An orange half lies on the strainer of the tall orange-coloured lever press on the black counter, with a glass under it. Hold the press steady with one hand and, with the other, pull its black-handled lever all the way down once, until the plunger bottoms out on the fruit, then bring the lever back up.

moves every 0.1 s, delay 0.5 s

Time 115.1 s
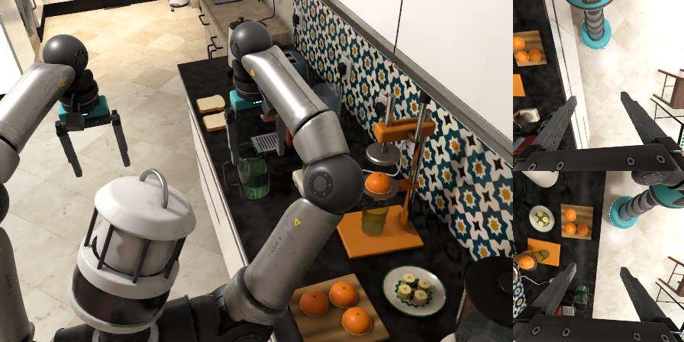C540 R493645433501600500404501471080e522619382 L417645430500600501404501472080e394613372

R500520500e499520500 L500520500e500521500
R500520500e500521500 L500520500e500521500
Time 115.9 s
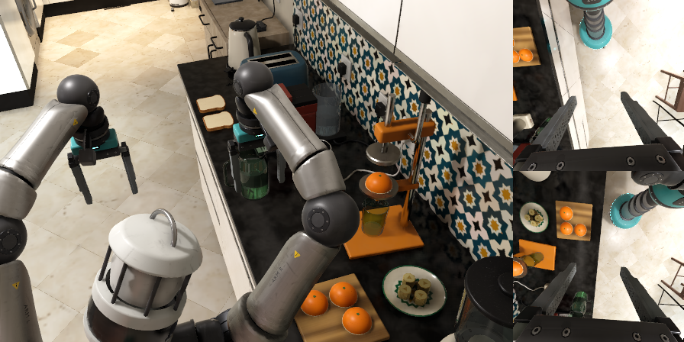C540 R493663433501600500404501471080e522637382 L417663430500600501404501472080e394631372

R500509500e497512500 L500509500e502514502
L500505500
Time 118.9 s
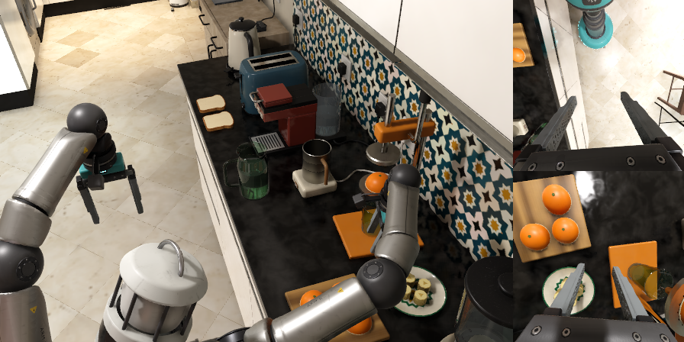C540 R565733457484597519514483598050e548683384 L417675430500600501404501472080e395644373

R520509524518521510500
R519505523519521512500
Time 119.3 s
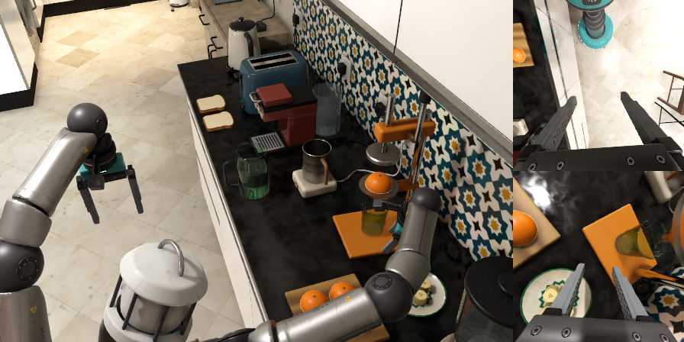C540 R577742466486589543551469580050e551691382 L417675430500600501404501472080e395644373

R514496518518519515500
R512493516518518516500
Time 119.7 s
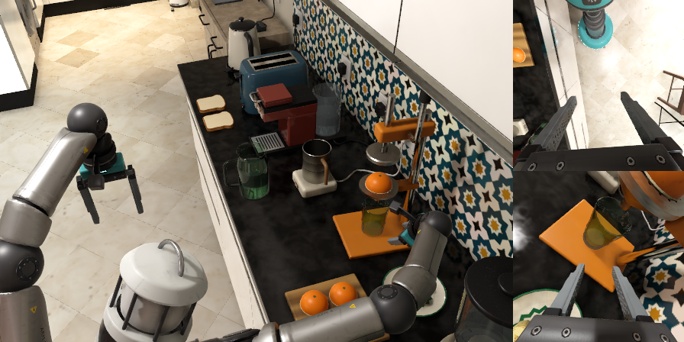C540 R586745476490572569578463550050e553697380 L417675430500600501404501472080e395644373

R507492511514513516500
R505493508511510513500
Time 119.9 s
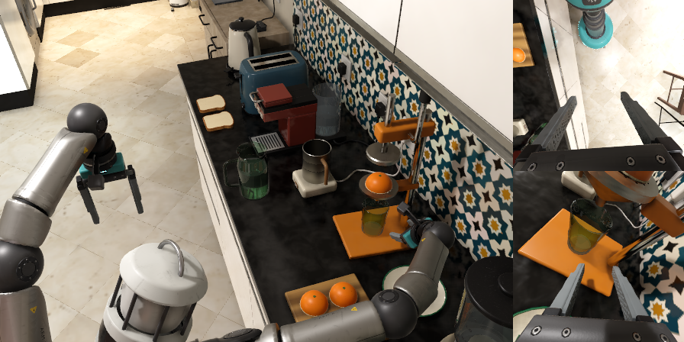C540 R589745481493561579588467534050e554699380 L417675430500600501404501472080e395644373

R503495505508507510500
R502498503
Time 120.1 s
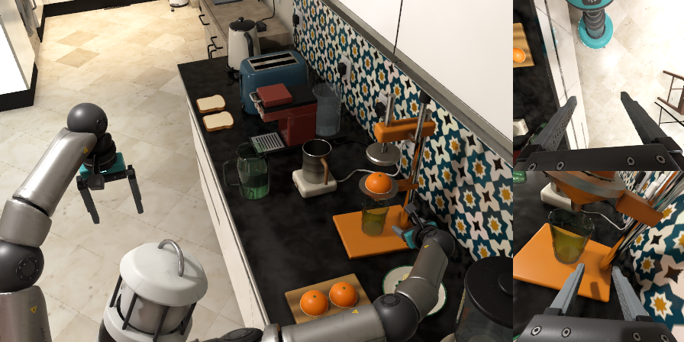C540 R591743484497550587595476518050e554702379 L417675430500600501404501472080e395644373

R501500501501501502500
hold
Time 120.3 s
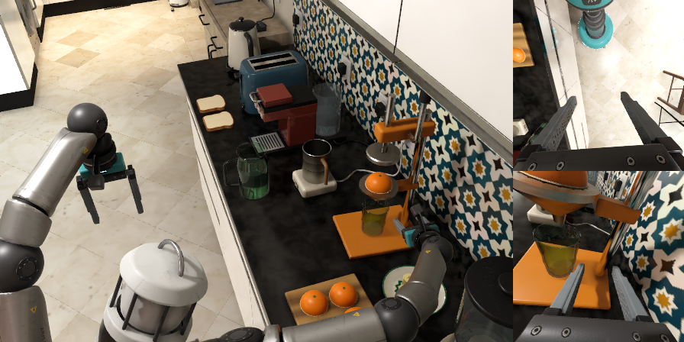C540 R593741487500540591599487505050e554704378 L417675430500600501404501472080e395644373

hold
R502502509
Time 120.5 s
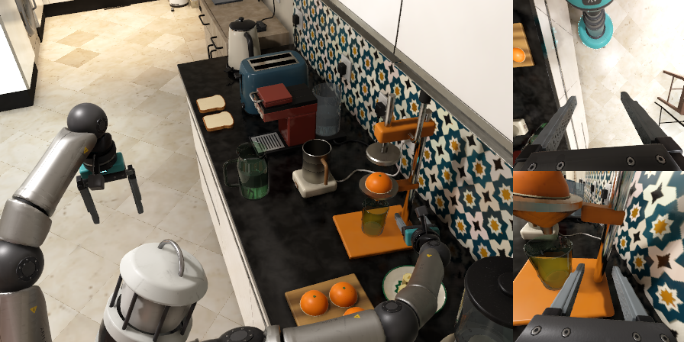C540 R594740488503534594600497498050e554705378 L417675430500600501404501472080e395644373

R505506517
R505509524
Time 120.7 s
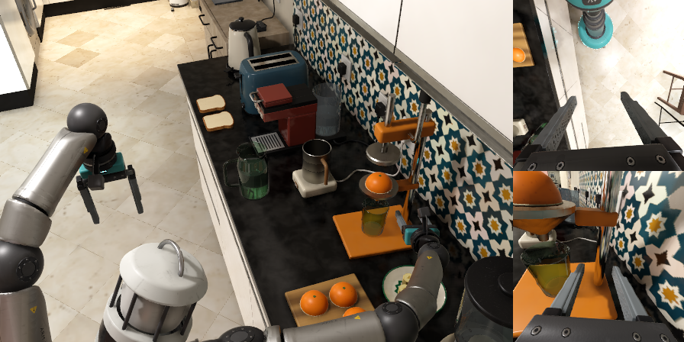C540 R594740489504532595600500496050e554705378 L417675430500600501404501472080e395644373

R504509526
R502508523
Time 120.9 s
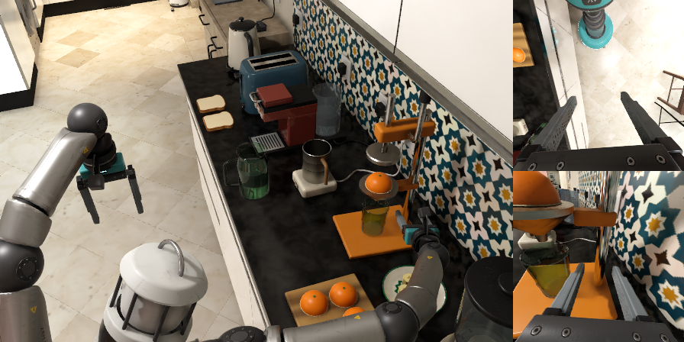C540 R594740489504532595600500496050e554705378 L417675430500600501404501472080e395644373

R501506517501501500464
R501502510
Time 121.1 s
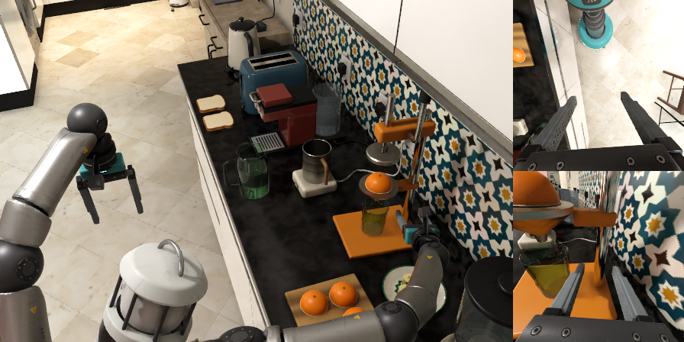C540 R595740491503532595600500496050e553707383 L417675429500600501404501472080e395644372

R501501505
hold
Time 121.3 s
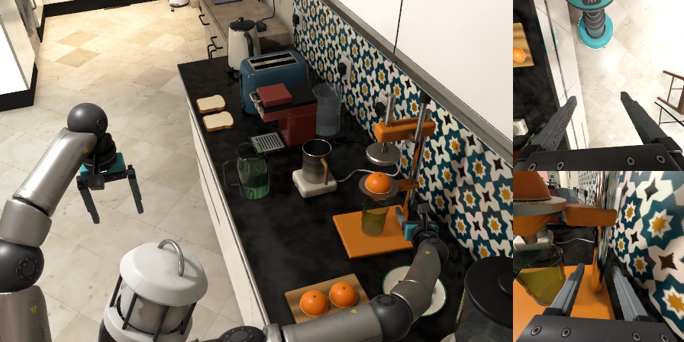C540 R596742496503532595600500496050e551711390 L417675430500600501404501472080e395644372

hold
R501500500
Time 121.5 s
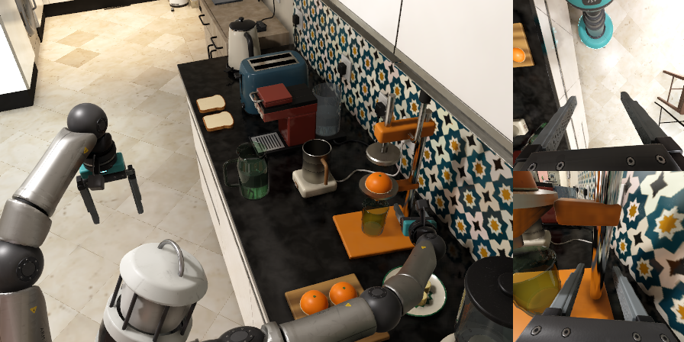C540 R596744501503532595600501496050e549713396 L417675430500600501404501472080e395644372

hold
hold
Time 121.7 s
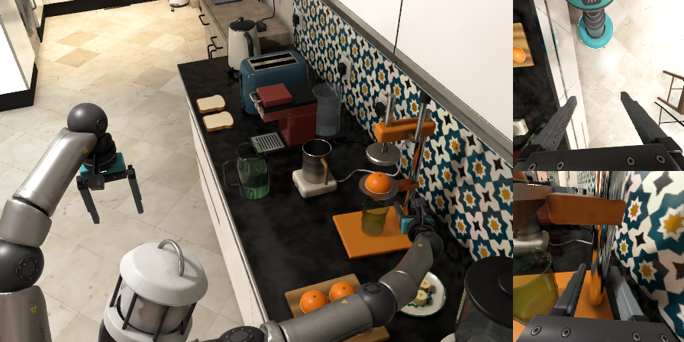C540 R596744503504531595600501496034e548714397 L417675430500600501404501472080e395644372

hold
R499500500
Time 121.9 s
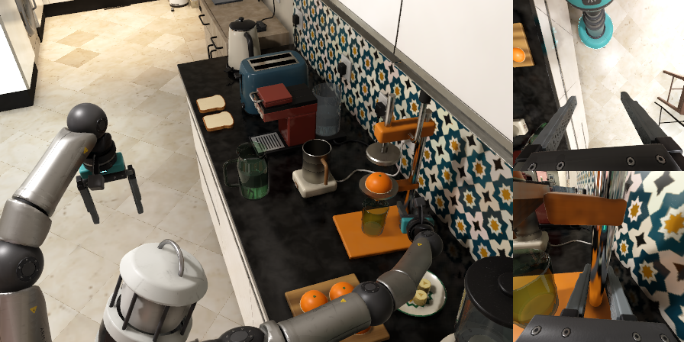C540 R596744503504531595600501496024e548714398 L417675430500600501404501472080e395644373

R495500499
R491500498
R485500496
R478500495
R473500495499498500500
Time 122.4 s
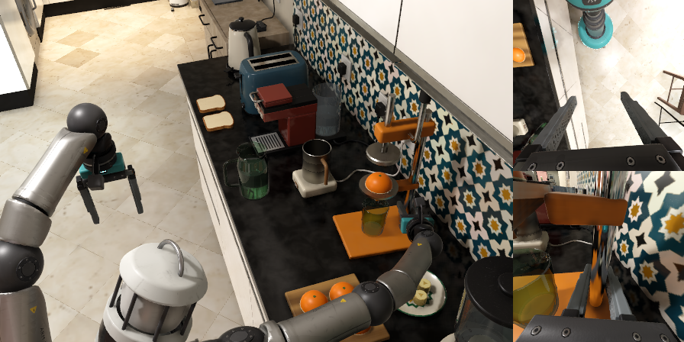C540 R596744503504531595600500496024e548714397 L417675430500600501404501472080e395644373

R469500495
R466500495
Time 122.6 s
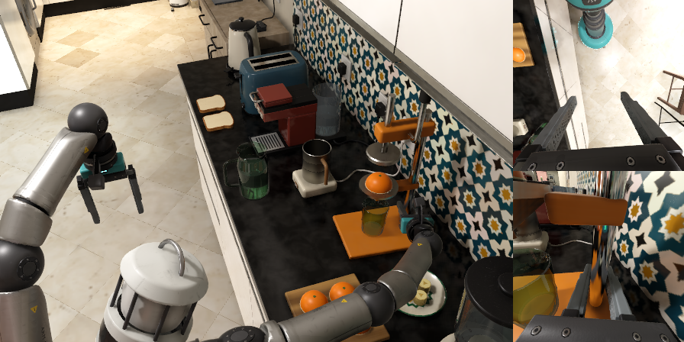C540 R596744503504531595600500495024e549713395 L418675430500600501404500472080e395644373

R464500495
R464500495
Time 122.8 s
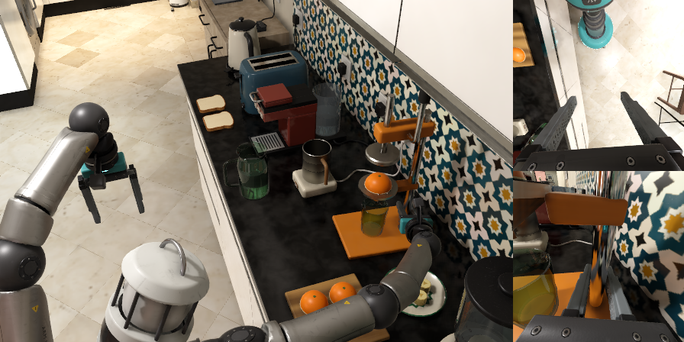C540 R594744502506531595600500494024e551711391 L418675430500600501404500472080e395644373

R463500495
R463500494
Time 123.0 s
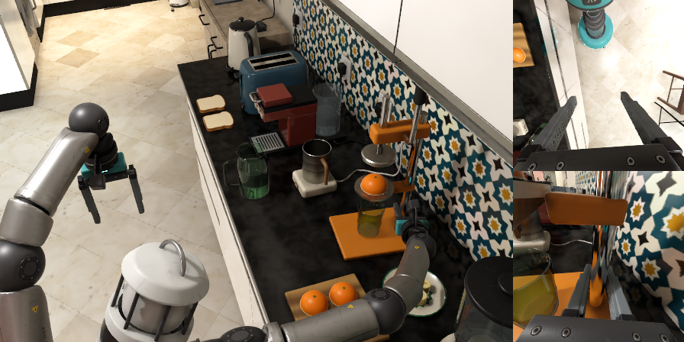C540 R591744501506531595600500493024e552709387 L418675430500600501404500472080e395644373

R462500494
R462500494
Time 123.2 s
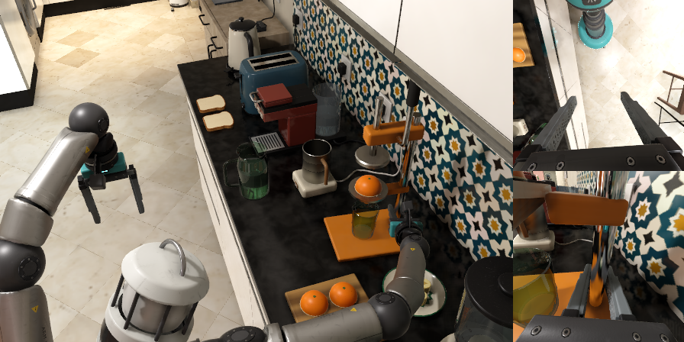C540 R586744499507531595600500493024e553707383 L418675430500600501404500472080e395644373

R462500495
R462500495
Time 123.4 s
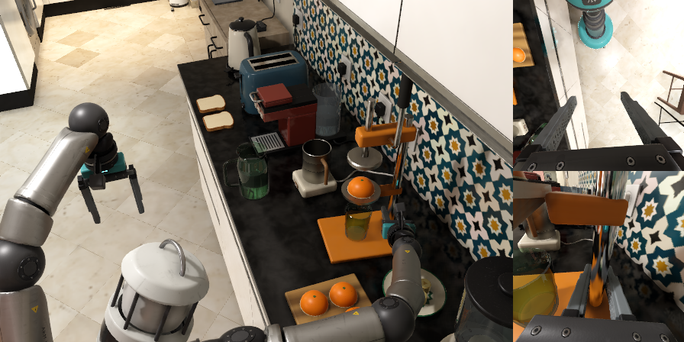C540 R581744498507531595600500493024e554706380 L418675430500600501404500472080e395644373

R463500495
R464499495
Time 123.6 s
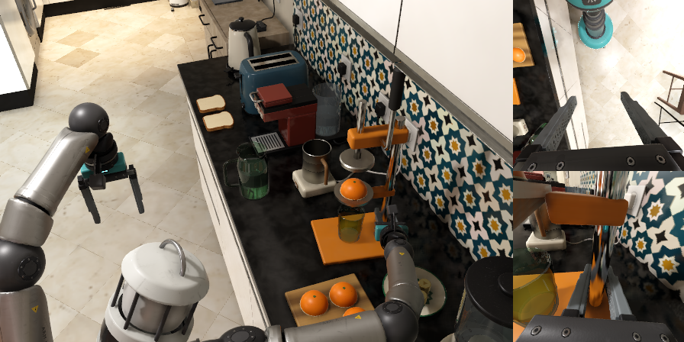C540 R576744496507531595600500493024e555705377 L418675430500600501404500472080e395644373

R466499495
R469499496
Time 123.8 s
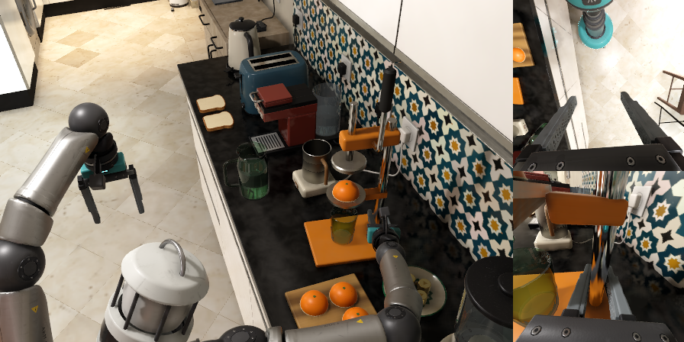C540 R570745495507531595600500493024e555705374 L418675430500600501404500472080e395644373

R472499496
R475499497
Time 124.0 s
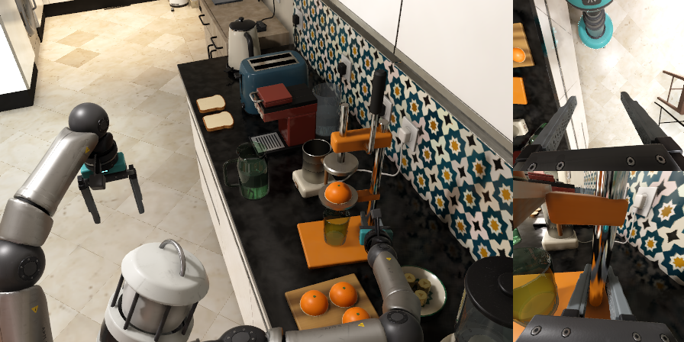C540 R565745493507531595600500493024e555705372 L418675430500600501404500472080e395644373

R477499497
R480499498
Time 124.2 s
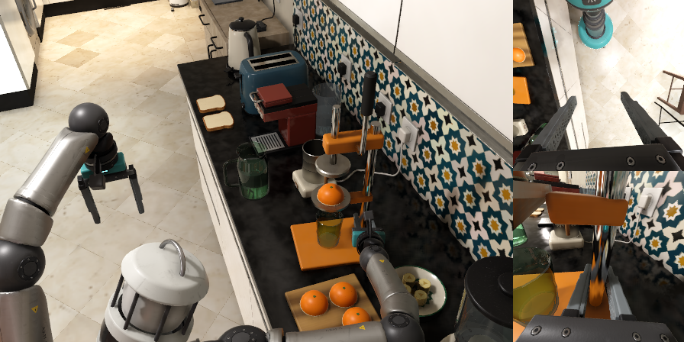C540 R560745492507532595600500493024e555705371 L418675430500600501404500472080e395644373

hold
R487499500
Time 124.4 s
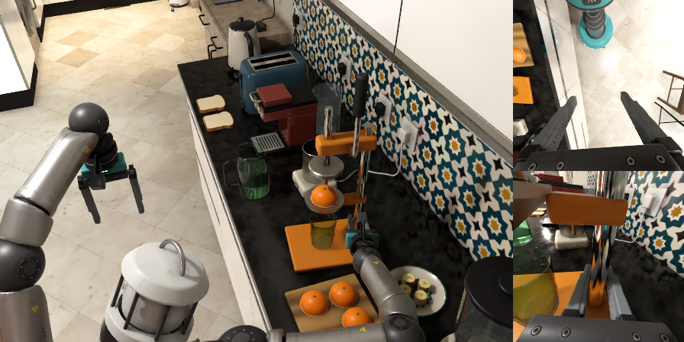C540 R557745491507532595600500493024e555705370 L418675430500600501404500472080e395644373

hold
hold
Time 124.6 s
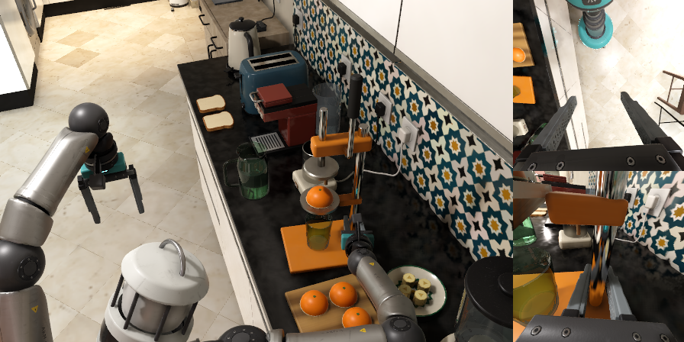C540 R554745490507532595600500493024e555705369 L418675430500600501404500472080e395644373

R493500500500497500526 L508509504499498496460e496503507
R498501500 L519519508497496493460e492508516
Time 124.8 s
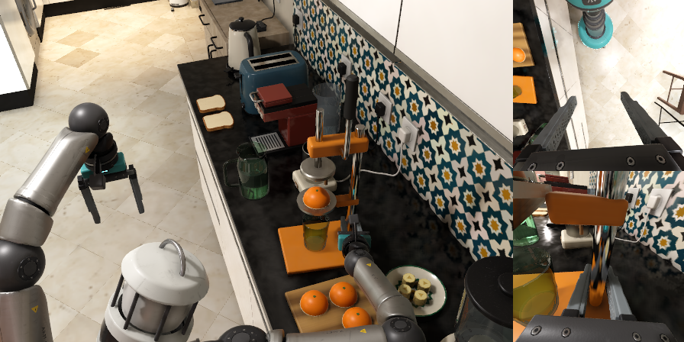C540 R552745490506532595600500493024e555705369 L418675430500600501404500472080e395644373

R502501500500499500500 L528528512495493490460e489513524
R503500498 L536532513494491488460e491516526
R500496487 L540534513493490486460e496516524
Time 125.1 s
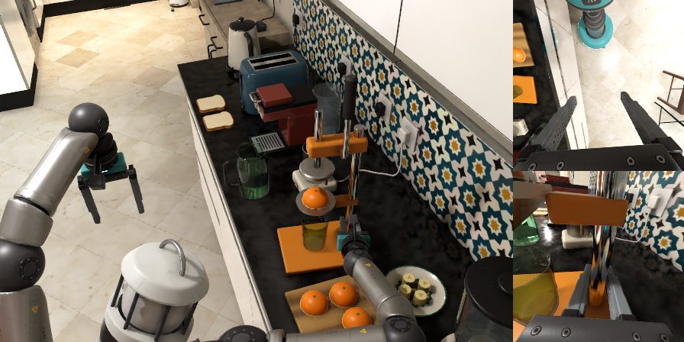C540 R552745490506532595600500493024e555705369 L418675430500600501404500472080e395644373

R498490474 L541535513492489485460e500516522
R500483464501501500500 L541535513491488485460e501517521
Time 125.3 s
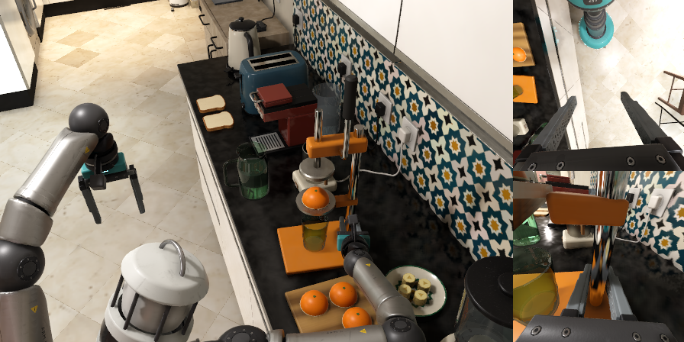C540 R551745490504532595600500495034e555705369 L420677431504600500405504470073e393645376

R503477460502502500500 L540534513491488486500e501518520
R509465462505503500500 L539533513491487486500e501518519
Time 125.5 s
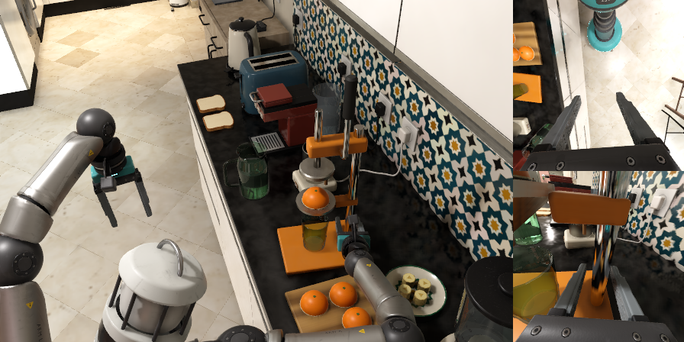C540 R552745490504532595600500496050e555705369 L427684434512599496407510465055e391649381

R514453467508504499500 L538532512491487486500
R513446471510505499500 L537531511491487487500
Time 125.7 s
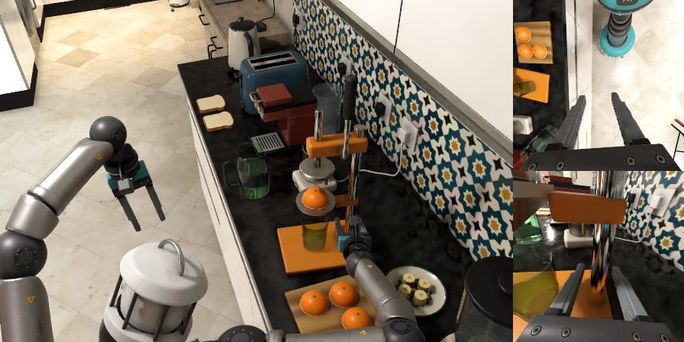C540 R552744486504532595600500496050e555703364 L435691437523597492411517457037e391652386

R509444473511504499500 L537530511491487488500
R503442475512503499500 L537529511491486488500
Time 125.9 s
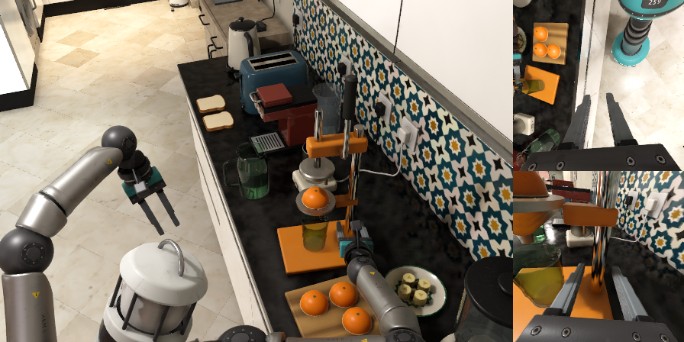C540 R552740478505531595600500495050e554700354 L444699440534593488418523448019e391656391

R497440478512502499512 L536528511491486488500e504521514
R491439482513501498500 L535528510490486488500e505521513
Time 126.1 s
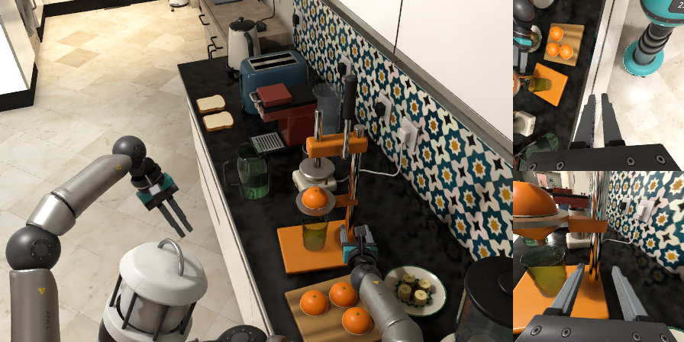C540 R555731470508526596600500492050e552698345 L452706443544589486426528439001e391661395

R489439484513500498500 L534528510490485489500
R486439487513499498500e493504489 L534527510490485489500
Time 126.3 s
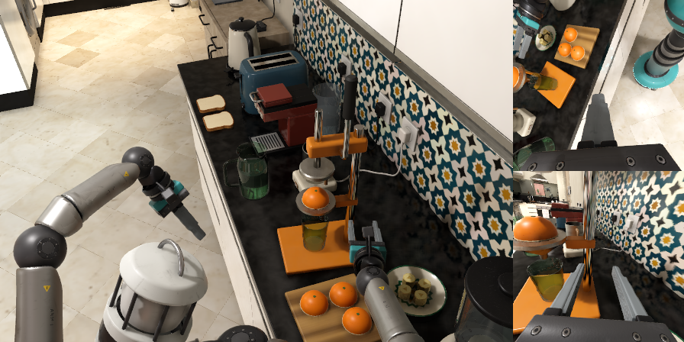C540 R558719464512519597599500488050e548695337 L460712446554583485435530430000e392665399

R484439490512499497500e497505494 L533526510491485489500
R482439494511499496500e500500500 L532526510491485489500
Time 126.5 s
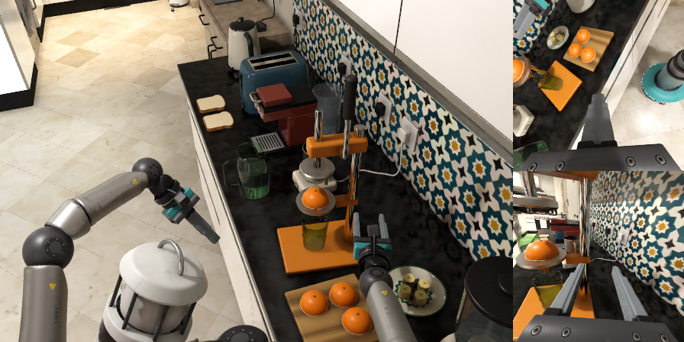C540 R558707458514511598599501486050e545694331 L468719449563577486445530422000e393670402

R482439497511499496500 L532525509490485490500
R482440502510500497500 L531525509490485490500
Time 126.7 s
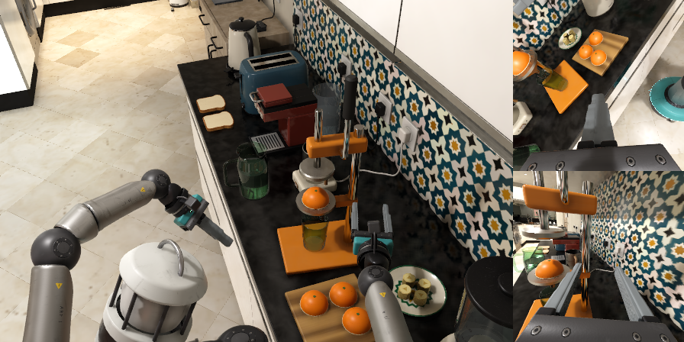C540 R556694454514501599599501486062e542693327 L475725451571570487456528415000e394675405

R484441506510500498500 L530524509490485491500
R486445509509500498500 L526522508491485492500
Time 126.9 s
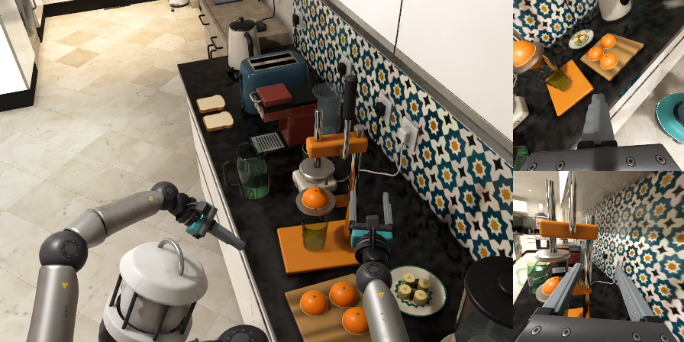C540 R553681452514492599599501486062e542693326 L482730453577563490469525408000e395681408

R489451510508501499500 L523519507492487493500
R492461510506501500500 L518516505494490494500
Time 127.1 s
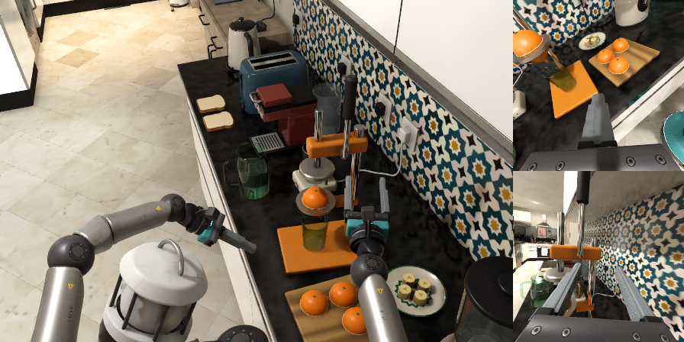C540 R549667450513484598599499487062e542691327 L489736456583556495481520404000e397687410

R494471509505501500500e505491518 L512512504495492496500
R497484504e505498511 L506506502
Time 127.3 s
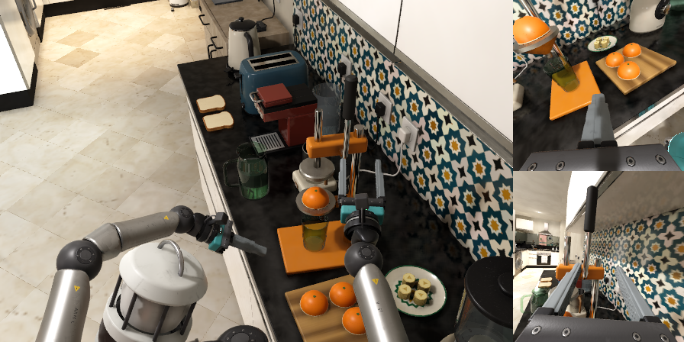C540 R545655451512477597599498487062e542687330 L496742458587549501493514401000e399694412

L503501500
hold
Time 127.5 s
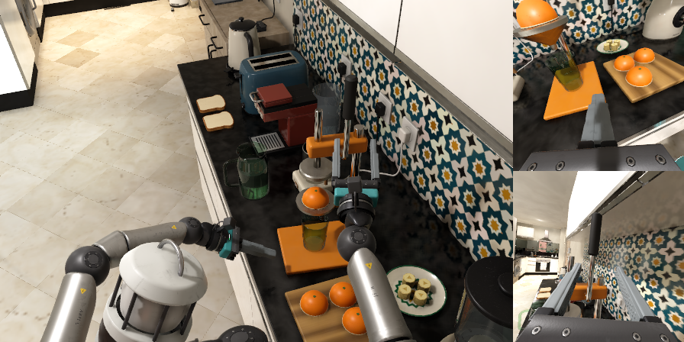C540 R542643453512471595599498486062e543682334 L501746460589544507504507400000e401699413

L500500499500499500500
R500500501
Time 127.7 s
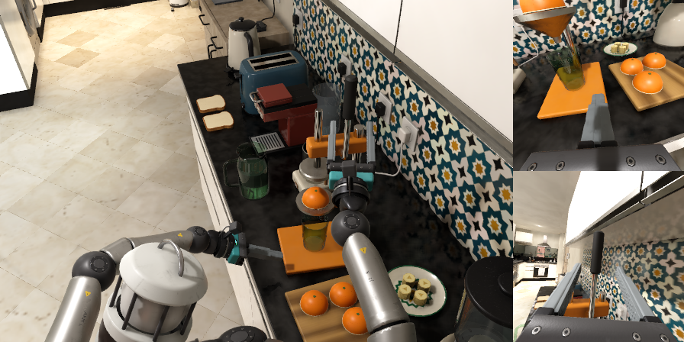C540 R540635455513467594599498486062e543680338 L505749461591541511511503401000e402703413

hold
R501499502 L501500501
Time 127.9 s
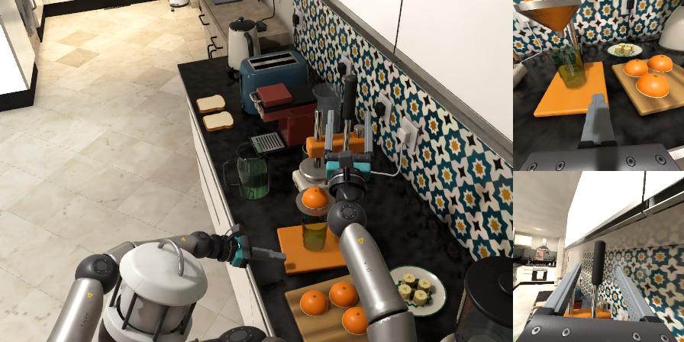C540 R540633455514466593599499485062e544680339 L506750461591540513513501401000e403703413

R503497511 L506503502
R505494521 L512506503
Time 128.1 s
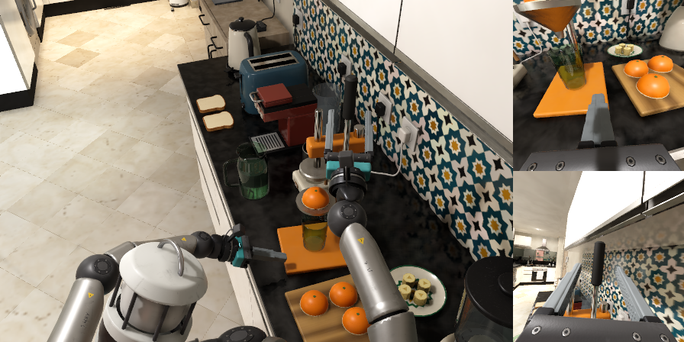C540 R540633455513466593599499485062e544680339 L506750461591540513513501401000e402703413

R506492530 L514509503
R506490533 L513510503
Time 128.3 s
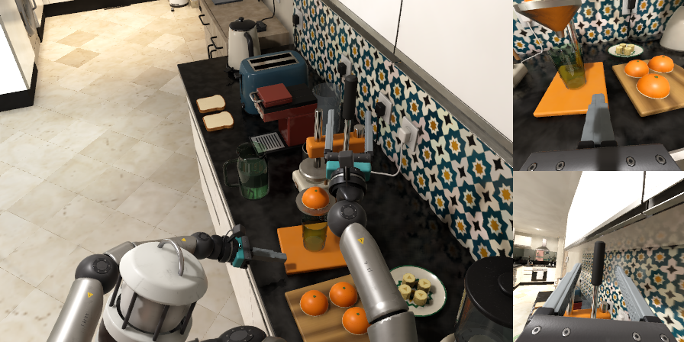C540 R540633455513466593599499485062e544680339 L506750461591540513514501401000e402703413

R505490529 L508509502
R504492522500500500469 L504508501
